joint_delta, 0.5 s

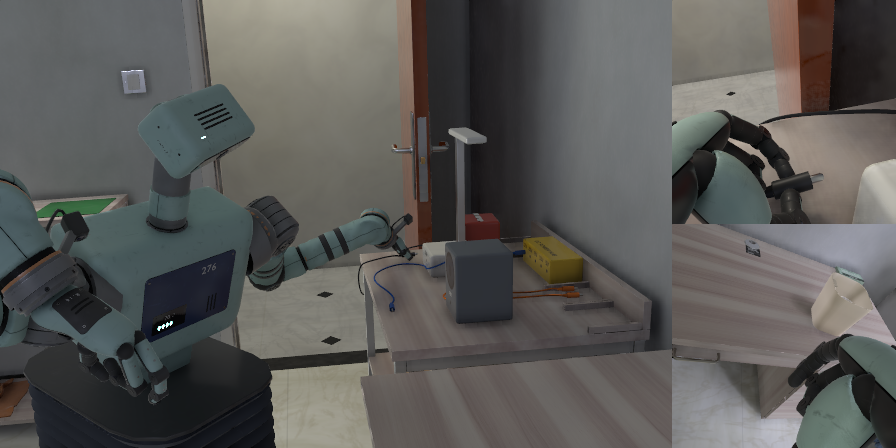R joints 100 107 -52 106 141 -90 55, 507 -334 274, -14 24 -96, 98 14 -10, 37, tips 13 5 95, 12 73 96, 5 37 62. L joints -25 28 72 105 42 -87 129, 76 786 11, 40 50 -77, 78 -63 0, 1, tips 14 -28 90, 18 -47 92, 5 -37 54. Torso joints 94. Base. Camera 1030 -632 574, -63 73 -26, 77 64 -6

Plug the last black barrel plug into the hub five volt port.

R502500501500502497502501t500500500i500500500m500500500 L393484607483710603340499t501495498i498505497m500499499 T499 B500500500
